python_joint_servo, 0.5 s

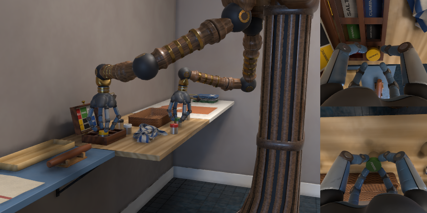R joints 88 40 -109 122 34 -98 -8, 511 -296 52, 13 -1 -99, 72 69 9, 44, tips 0 -32 178, 32 0 177, 0 31 178, -32 0 177. L joints 44 62 -91 84 62 -86 85, 733 240 82, 0 0 -100, -72 -69 0, 64, tips 0 42 178, 41 0 178, 0 -41 178, -42 0 178. Torso joints 465. Base. Camera -209 1913 494, 35 -92 -16, -93 -36 1
right.servo_j([1.544, 0.697, -1.906, 2.135, 0.589, -1.703, -0.144])
right.gripper.move(0.044)
right.move_thumb(0.000, -0.032, 0.178)
right.move_index(0.032, 0.000, 0.177)
right.move_middle(0.000, 0.031, 0.178)
right.move_ring(-0.032, 0.000, 0.177)
left.servo_j([0.763, 1.087, -1.590, 1.465, 1.087, -1.499, 1.487])
left.gripper.move(0.064)
left.move_thumb(0.000, 0.042, 0.178)
left.move_index(0.041, 0.000, 0.178)
left.move_middle(0.000, -0.041, 0.178)
left.move_ring(-0.042, 0.000, 0.178)
torso.move(0.465)
base.move(0.000, 0.000, 0.000)

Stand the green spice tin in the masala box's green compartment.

right.servo_j([1.535, 0.700, -1.883, 2.157, 0.603, -1.730, -0.138])
right.gripper.move(0.028)
right.move_thumb(0.000, -0.026, 0.175)
right.move_index(0.023, 0.000, 0.174)
right.move_middle(0.000, 0.022, 0.175)
right.move_ring(-0.023, 0.000, 0.174)
left.servo_j([1.018, 1.069, -1.684, 1.830, 1.029, -1.564, 1.597])
left.gripper.move(0.080)
left.move_thumb(0.000, 0.050, 0.179)
left.move_index(0.049, 0.000, 0.179)
left.move_middle(0.000, -0.050, 0.179)
left.move_ring(-0.049, 0.000, 0.179)
